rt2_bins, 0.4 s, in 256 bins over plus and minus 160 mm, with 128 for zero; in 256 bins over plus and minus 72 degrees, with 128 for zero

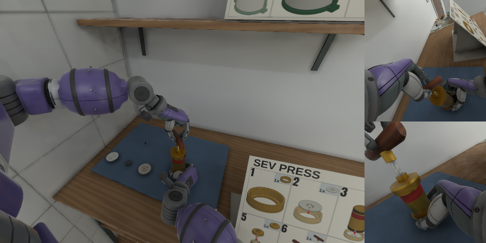R 439 271 27, 41 72 -56, 87 -49 1, 39, tips 15 11 124, 15 84 125, 7 45 62, -10 43 55. L 444 277 200, 0 -1 -100, -77 64 -1, 15, tips 16 -30 124, 25 -61 126, 5 -60 125, -10 -43 55. Base. Camera 108 46 572, 68 43 -59, 54 -84 0

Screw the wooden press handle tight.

0 128 128 128 128 128 128 190 128 128 128 128 128 128 128 128 128 128 128 128 128 128 127 128 128 106 254 128 128 128 128 128 128 128 128 128 128 128 128 128 128 128
